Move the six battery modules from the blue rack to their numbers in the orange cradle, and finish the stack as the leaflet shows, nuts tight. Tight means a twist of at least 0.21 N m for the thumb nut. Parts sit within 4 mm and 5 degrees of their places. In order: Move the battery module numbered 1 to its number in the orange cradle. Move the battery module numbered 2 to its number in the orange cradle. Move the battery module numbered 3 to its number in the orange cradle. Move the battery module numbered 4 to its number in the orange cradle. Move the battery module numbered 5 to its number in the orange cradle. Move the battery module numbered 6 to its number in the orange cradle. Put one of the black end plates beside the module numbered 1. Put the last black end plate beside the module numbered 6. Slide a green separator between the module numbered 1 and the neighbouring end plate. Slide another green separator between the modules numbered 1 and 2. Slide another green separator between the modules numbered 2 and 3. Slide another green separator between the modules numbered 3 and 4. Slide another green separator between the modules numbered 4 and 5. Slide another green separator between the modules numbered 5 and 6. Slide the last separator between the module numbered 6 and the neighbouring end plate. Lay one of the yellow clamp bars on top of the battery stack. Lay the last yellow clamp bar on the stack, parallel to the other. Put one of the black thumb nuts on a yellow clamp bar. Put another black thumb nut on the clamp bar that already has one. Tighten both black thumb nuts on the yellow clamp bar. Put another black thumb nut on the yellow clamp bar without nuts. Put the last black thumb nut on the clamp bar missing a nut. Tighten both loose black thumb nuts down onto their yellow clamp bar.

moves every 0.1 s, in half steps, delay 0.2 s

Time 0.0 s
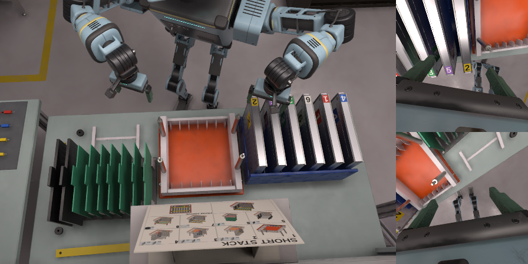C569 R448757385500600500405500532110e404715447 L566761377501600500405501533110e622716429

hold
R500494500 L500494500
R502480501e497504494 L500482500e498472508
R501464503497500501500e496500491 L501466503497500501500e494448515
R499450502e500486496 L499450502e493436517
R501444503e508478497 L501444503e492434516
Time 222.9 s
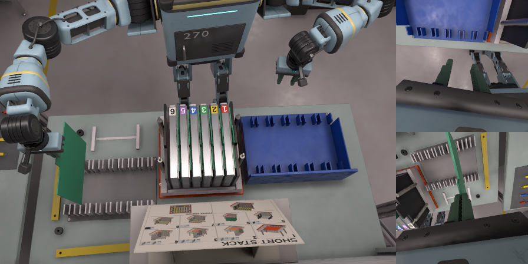C569 R393740327501600499400501494003e388698404 L588763402501600500401501511039e651701445

R503400542499500502500
R505404541
R519418537e502468517
R538438531
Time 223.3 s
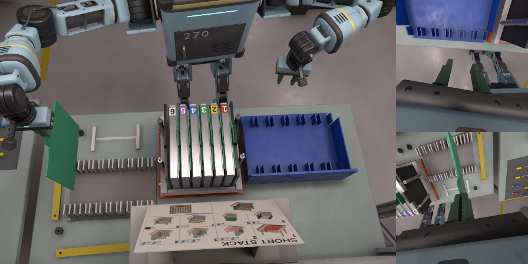C569 R393719337500600499400500494003e387692408 L588763402501600500401501511039e651701445

R564460525
R583478519
R597492517
R606498517e515482492
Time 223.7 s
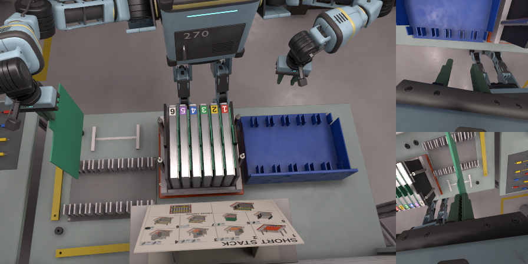C569 R406709342500600498400500495003e388688410 L588763402501600500401501511039e651701445

R609500517e523476487
R611498516e529474484
R612502514e533480477
R610498515e537474477
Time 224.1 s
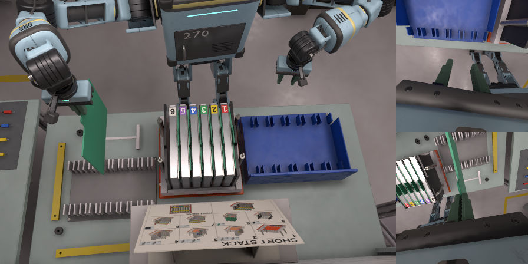C569 R429709346500600499400500494003e392684407 L588763402501600500401501511039e650701445

R607500516e544472476
R609498517e549470476
R609498517e554470474
R607502516e557474473
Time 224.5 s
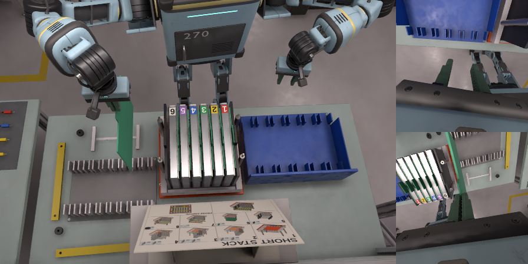C569 R453709349501600499400501494003e401678402 L588763402501600500401501511039e650701445

R595508512e554480474
R577512509e544486480
R553520507
R533524506
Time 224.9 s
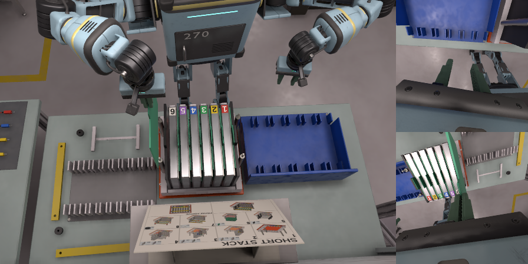C569 R473711352501600499400501494003e413673397 L588763402501600500401501511039e651701445

R515518501
hold
hold
hold
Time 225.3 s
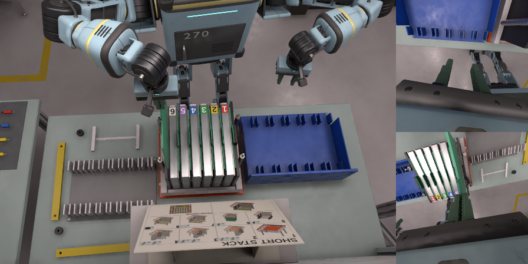C569 R478714352501600499400501494003e415674395 L588763402501600500401501511039e651701445

R497512501
R496528500500502500500
R496534500
R495532502
R496528500
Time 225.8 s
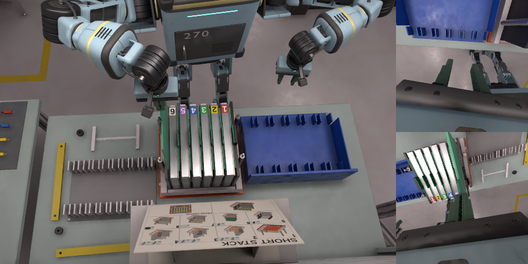C569 R477718353501600499400501495003e413676395 L588763402501600500401501511039e651701445

R497522501
R500520500
R502520501e500500500
R500520500
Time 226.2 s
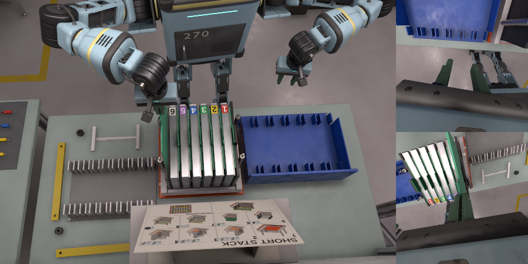C569 R477724353501600499400501495003e411678394 L588763402501600500401501511039e651701445

R500518500
R500522500
R500526500
R500542500
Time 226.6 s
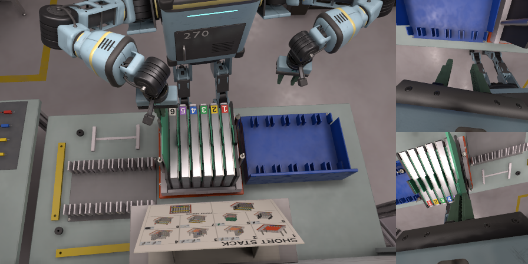C569 R477729353501600499400501495003e411679394 L588763402501600500401501511039e650701445

R500560500
R500580500e493526487
R500592500e497530485
R501596503e498534483
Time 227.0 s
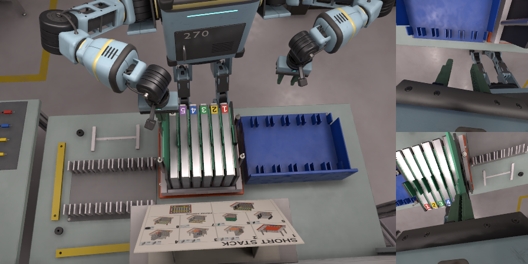C569 R477739352501600498400501495003e410684392 L588763402501600500401501511039e651701445

R502586501e499530484
R499574502e501528485
R500554500e502522488
R500538500e501514494
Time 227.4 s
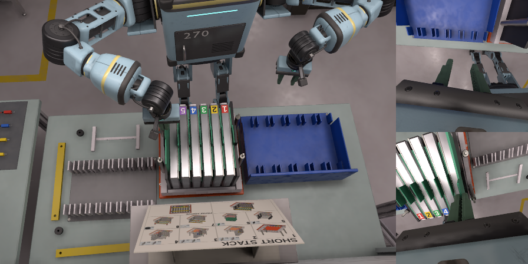C569 R477760352501600499400501495003e410691388 L588763402501600500401501511039e651701445

R499542502e503518490
R500538500e504514493
R500542500
R500538500
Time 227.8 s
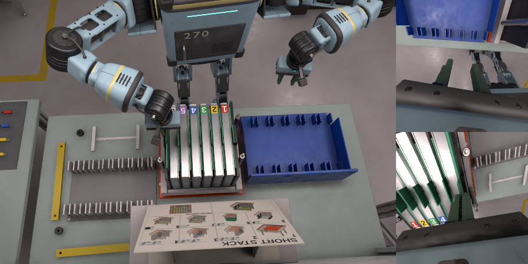C569 R477769352502600499400501495003e410694386 L588763402501600500401501511039e651701445

R500536500
R500522500
hold
hold
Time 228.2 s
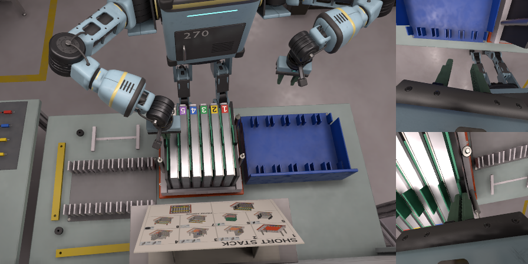C569 R477777352502600499400501495003e411698384 L588763402501600500401501511039e650701445

hold
R500500500500500500511
hold
hold
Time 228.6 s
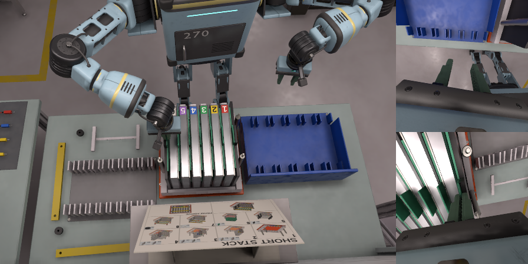C569 R477778352501600499400501495012e411698384 L588763402501600500401501511039e650701445

hold
R500492500
R498476499
R492468498
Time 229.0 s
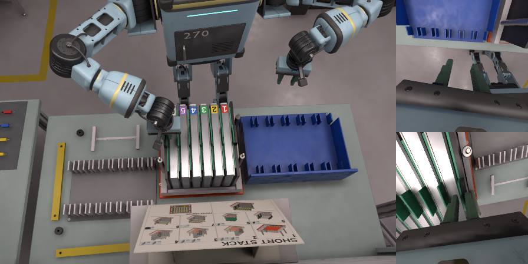C569 R477777352501600499400501495014e411698385 L588763402501600500401501511039e650701445

R482474495
R470488493500500500536
R455502492e470502518
R444516491500498500500
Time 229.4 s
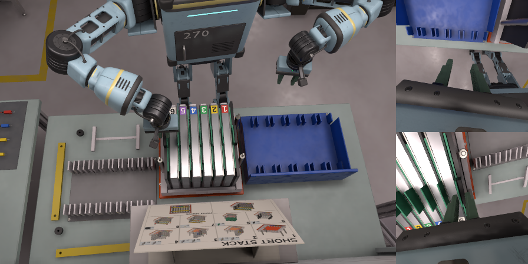C569 R474772352501600499400501495020e407696387 L588763402501600500401501511039e650701445

R443526493
R448530495
R461528497e470530514
R474518498e479528509
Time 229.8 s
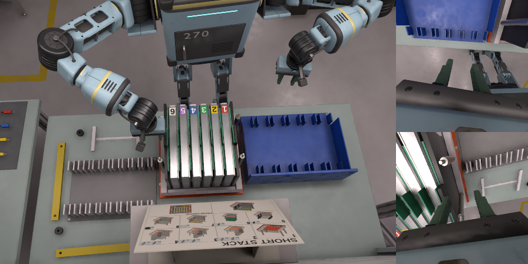C569 R462777350502600499400502494050e400700391 L587763402501600500401501511039e651701445

R488508501e491516504
hold
hold
hold
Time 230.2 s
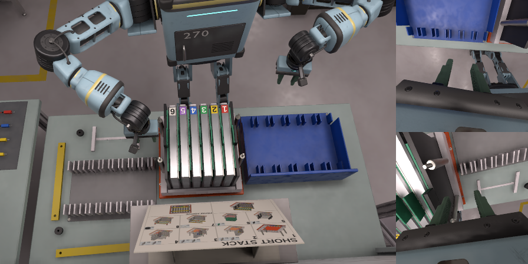C569 R458779350501600499400501494050e397704393 L588763402501600500401501511039e650701445

B501498500
B504491499
B508483499
B511476498
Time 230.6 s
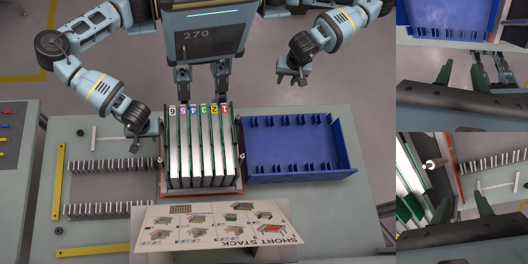C569 R458779349501600499400501494050e395704392 L587763402501600500401501511039e649701444

B513472498
B514471498
B513474498
B510479498
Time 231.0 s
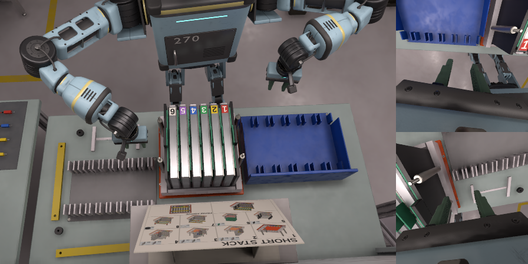C569 R446779342501600499400501495050e385704386 L575763394501600500401501512039e639701436

B506487499
hold
hold
hold
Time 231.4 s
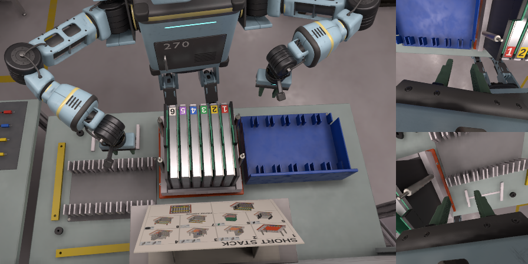C569 R439779338501600499400501495050e379704382 L569763389501600500401501512039e633701431

hold
hold
hold
hold
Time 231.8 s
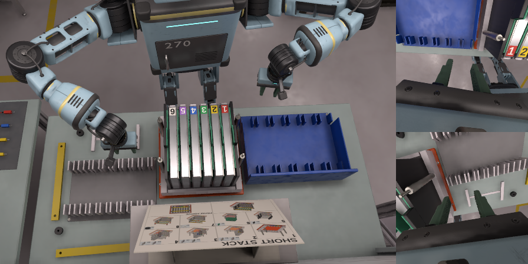C569 R440779339501600499400501495050e379703382 L570763390501600500401501512039e633701432

hold
R482510500
R459522496500498500500
R436534493
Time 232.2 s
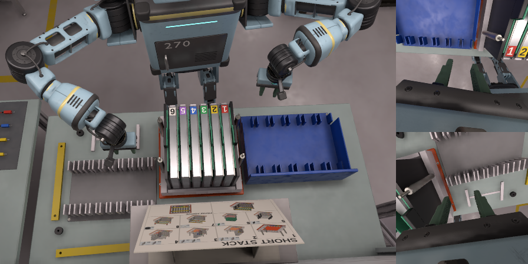C569 R439780339501600499400501495050e378704383 L570763390501600500401501512039e633701432

R423540491500498500500
R417544490500498500500e458542537
R412544487e463538537
R408544486e469528533
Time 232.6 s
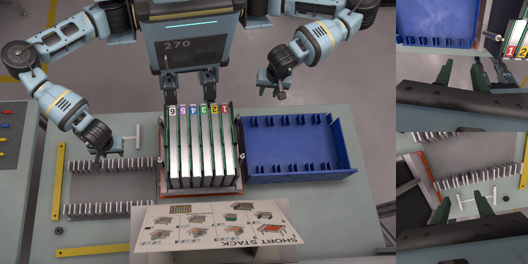C569 R423788337501600499400501493050e370711389 L570763390501600500401501512039e633701432

R409544484500498500500e476520528
R409546484
R409542479
R411542480
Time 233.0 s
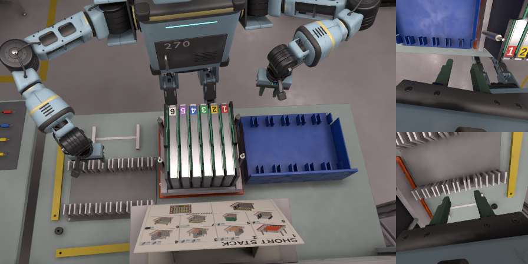C569 R403798333501600499400501492050e365716396 L570763390501600500401501512039e633701432

R409542479
R409542479
R411544480
R411544485
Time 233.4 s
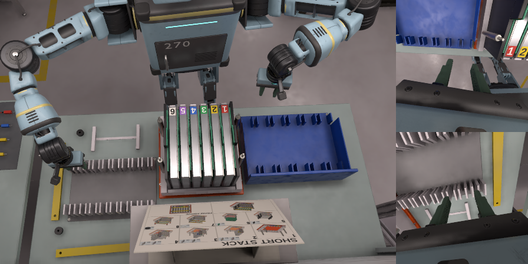C569 R383807329501600499400501492050e363721397 L570763390501600500401501512039e633701432

R411544485
R417544490
R426542495
R443532497
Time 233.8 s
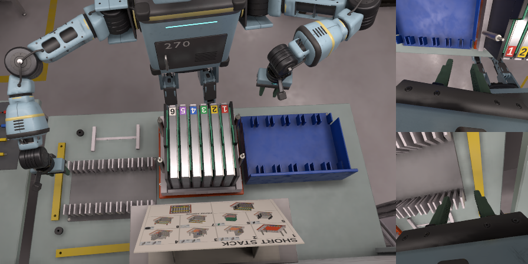C569 R364817327500600500400500492050e365726395 L570763390501600500401501512039e633701432

R462522500
R480514503
hold
hold
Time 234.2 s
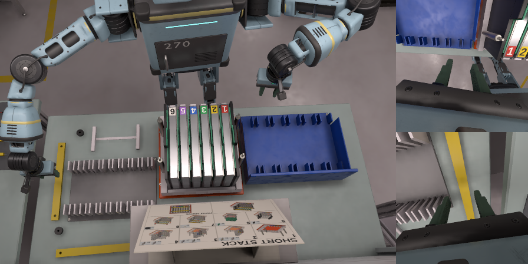C569 R355822327500600500400500492050e366730394 L570763390501600500401501512039e633701432

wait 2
R498500499
R498508499
R500526500
R502544501
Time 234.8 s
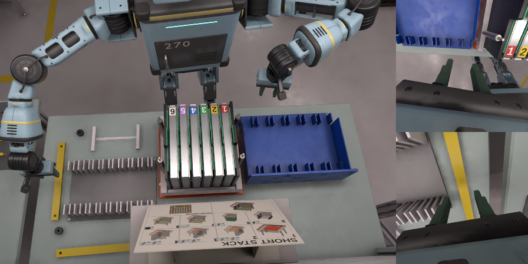C569 R355822327500600499400500492050e367730393 L570763390501600500401501512039e633701432

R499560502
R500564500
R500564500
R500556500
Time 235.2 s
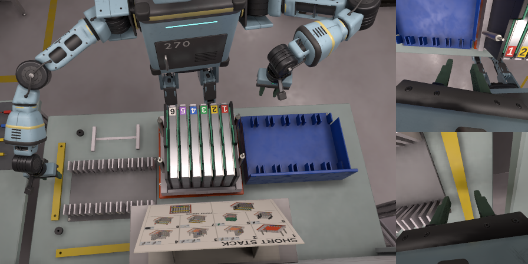C569 R355833327500600500400500492050e371738390 L570763390501600500401501512039e633701432

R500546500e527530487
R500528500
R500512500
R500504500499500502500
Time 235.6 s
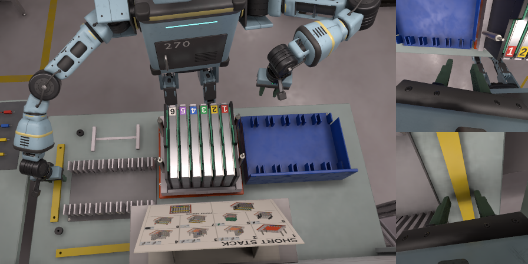C569 R355844327500600500400500492050e376745387 L570763390501600500401501512039e633701432

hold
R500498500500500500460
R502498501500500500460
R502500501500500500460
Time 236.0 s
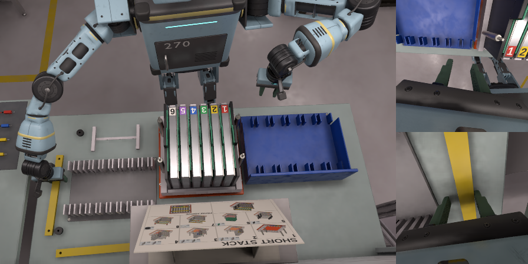C569 R355845327499600499400499492050e376745387 L570763390501600500401501512039e633701432

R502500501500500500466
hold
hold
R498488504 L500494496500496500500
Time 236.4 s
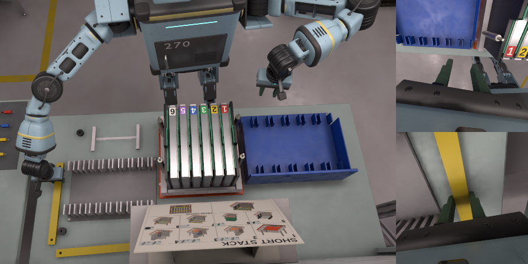C569 R355845327499600499400499493029e376745387 L570763389501600500401501512039e633701432

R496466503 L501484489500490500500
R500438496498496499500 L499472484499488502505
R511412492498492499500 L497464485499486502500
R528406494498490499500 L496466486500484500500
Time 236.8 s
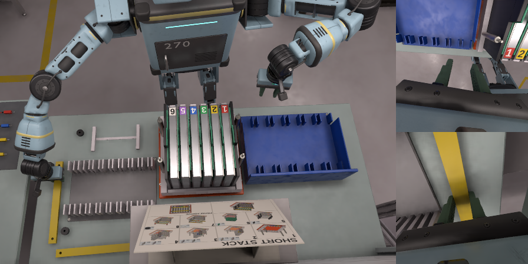C569 R355840327499600500400499492030e372739389 L570760388501600500400501508040e633700431

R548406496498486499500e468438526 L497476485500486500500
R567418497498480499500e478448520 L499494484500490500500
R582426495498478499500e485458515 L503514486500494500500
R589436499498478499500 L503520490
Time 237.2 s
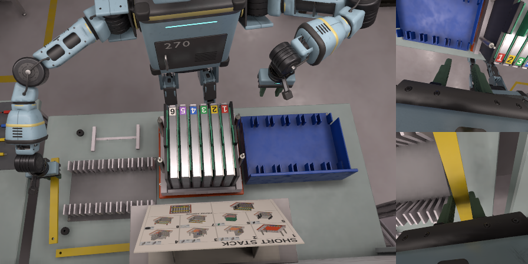C569 R362821326499600499402499482029e366727394 L569754385500600500400500497044e631697429

R592440501500478500500 L502514496
R593438504498476499500
R593440513499476497500
R591442521499478497500
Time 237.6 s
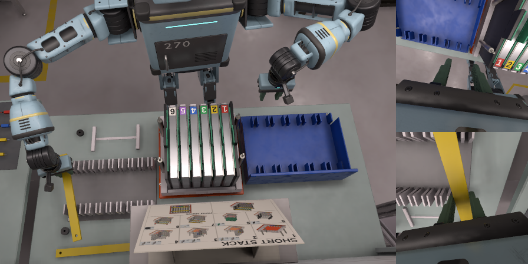C569 R381807326499600499406499466029e365721395 L569757383501600500400501495044e631698429

R591442525498478499500e500476500
R589442529498478499500e503474499
R588442535499478497500e504478497
R583442539499478497500e504480497 L500498500
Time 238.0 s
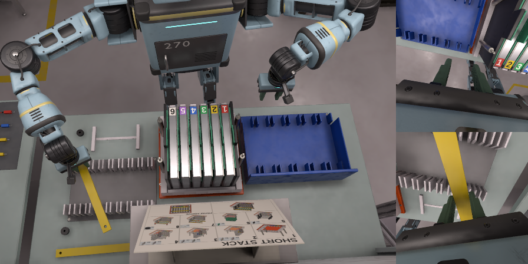C569 R401795330499600499413499450029e365716395 L569757383501600500400501496044e631698428

R580448545501478498500e505482494
R583444544498478499500e509480491
R584446546498478499500e514476487
R586452547499478497500e519476481
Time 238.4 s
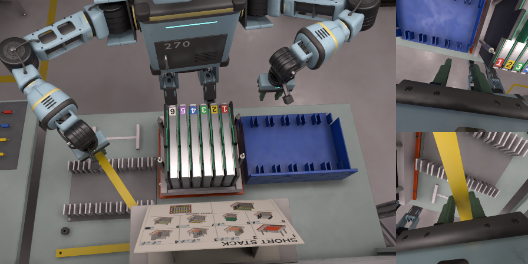C569 R419783339500600499423499437029e367712393 L569757383501600500400501496044e631698429

R588456547499476497500e528474472
R590460543501474498500e537472465
R596464541499470497500e546472459
R598472541499470497500e555472456
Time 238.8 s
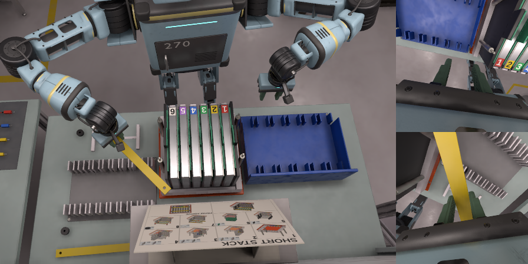C569 R438773349500600499435499424029e373706387 L569757383501600500400501496044e631698428

R597480540499470497500e565476453
R600484537499466497500e575476451
R602492533499464497500e582480451
R606496531499464497500e590484453
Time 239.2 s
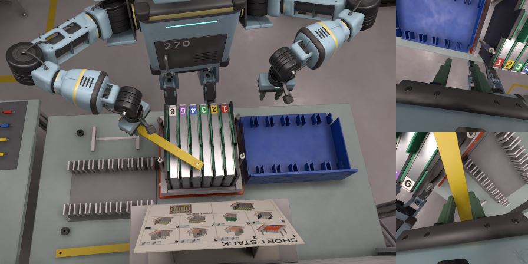C569 R459767358501600499454499411029e387700377 L569757383501600500400501496044e631698428

R604502530499466497500e595492457
R604506530499466497500e598496464
R601512531501466498500e600502469
R599516532499468497500e597506474
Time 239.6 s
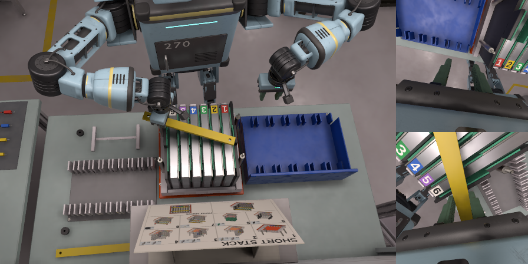C569 R482767365501600499480499402029e409698367 L569757383501600500400501496044e631698429

R590520531499472497500e592512480
R574522527499480497500e575514487
R552522521499488497500e553512494
R528518515500494496500e529510497
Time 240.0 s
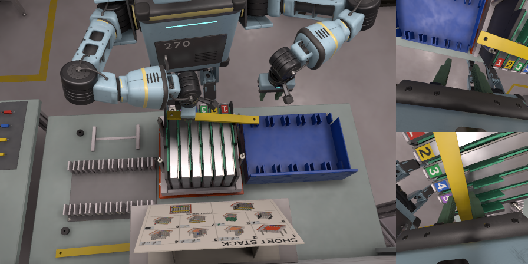C569 R502772372500600499502499400029e429700362 L569757383501600500400501496044e631698428

R510508507
R502500501
hold
hold
